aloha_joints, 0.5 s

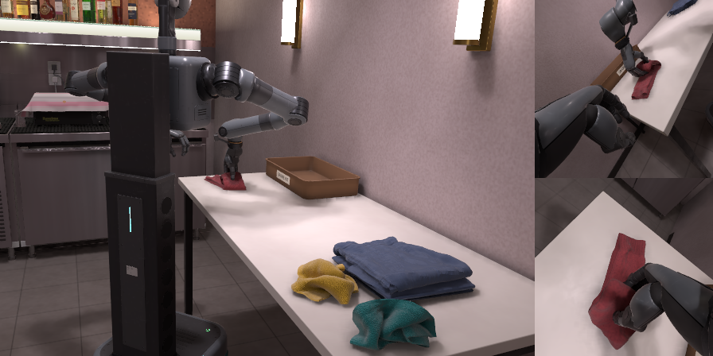R joints 52 51 -84 119 53 -70 43, 393 -82 839, -39 -34 -85, 64 57 -52, 29, tips 17 24 123, 26 70 125, 6 70 124, -15 70 121. L joints 15 81 -38 117 116 -40 -62, 453 229 904, 6 -20 -98, -28 94 -20, 28, tips 17 -25 124, 26 -69 125, 6 -69 124, -15 -69 121. Torso joints 725. Base. Camera -1388 -1015 1367, 89 38 -25, 40 -91 4
[0.270, 1.416, -0.657, 2.037, 2.017, -0.691, -1.079, 0.29, 0.017, -0.025, 0.124, 0.026, -0.069, 0.125, 0.006, -0.069, 0.124, -0.015, -0.069, 0.121, 0.899, 0.894, -1.474, 2.082, 0.918, -1.216, 0.748, 0.30, 0.017, 0.024, 0.123, 0.026, 0.070, 0.125, 0.006, 0.070, 0.124, -0.015, 0.070, 0.121, 0.725, 0.000, 0.000, 0.000]

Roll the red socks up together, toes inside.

[0.270, 1.416, -0.658, 2.037, 2.016, -0.690, -1.078, 0.29, 0.017, -0.025, 0.124, 0.025, -0.069, 0.125, 0.006, -0.069, 0.125, -0.014, -0.069, 0.121, 0.755, 1.006, -1.466, 2.171, 0.574, -0.958, 0.801, 0.44, 0.017, 0.019, 0.123, 0.026, 0.075, 0.125, 0.006, 0.075, 0.124, -0.015, 0.075, 0.121, 0.725, 0.000, 0.000, 0.000]
